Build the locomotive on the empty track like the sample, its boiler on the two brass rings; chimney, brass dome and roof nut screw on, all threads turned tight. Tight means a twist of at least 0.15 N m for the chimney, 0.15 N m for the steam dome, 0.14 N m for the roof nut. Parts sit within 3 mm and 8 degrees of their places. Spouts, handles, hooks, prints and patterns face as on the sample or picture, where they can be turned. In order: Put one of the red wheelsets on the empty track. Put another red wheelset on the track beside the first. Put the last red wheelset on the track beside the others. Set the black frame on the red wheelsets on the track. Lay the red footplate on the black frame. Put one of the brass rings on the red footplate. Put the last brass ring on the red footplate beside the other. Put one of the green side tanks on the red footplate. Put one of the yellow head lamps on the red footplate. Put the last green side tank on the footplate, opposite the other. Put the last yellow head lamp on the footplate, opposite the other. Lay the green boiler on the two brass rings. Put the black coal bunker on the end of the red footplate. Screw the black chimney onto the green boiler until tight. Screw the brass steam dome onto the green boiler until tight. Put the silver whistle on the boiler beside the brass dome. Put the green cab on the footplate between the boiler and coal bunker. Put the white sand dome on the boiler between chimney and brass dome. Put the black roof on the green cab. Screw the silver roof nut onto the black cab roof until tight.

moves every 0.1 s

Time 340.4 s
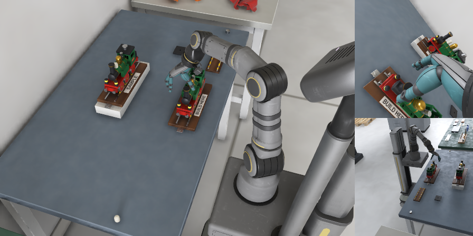C547 R500723493519598493404520519075t512495605i520582606m505584605e557657429

R468514432501487504500
R469514433501487504500
R469515433500487504500
R469514433500487504500
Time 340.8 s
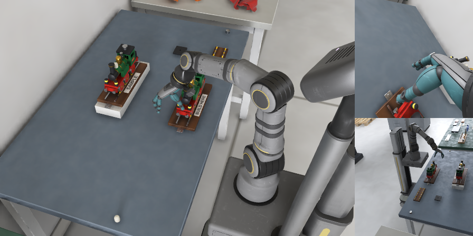C547 R490727471515599497401516506075t512495605i520582606m505584605e558655418

R469514433500487504500
R469514433500487504500
R469514433500487504500
R469514433500487504500
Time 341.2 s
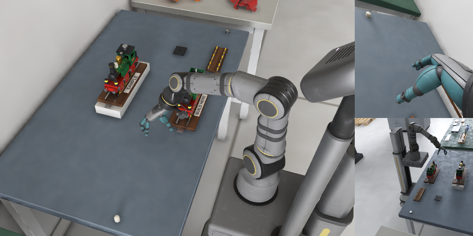C547 R479732450512599499401512491075t512495605i520582606m505584605e559655413

R468514433500487504500
R468514432499487504500
R468514432499488504500
R469514433499488504500
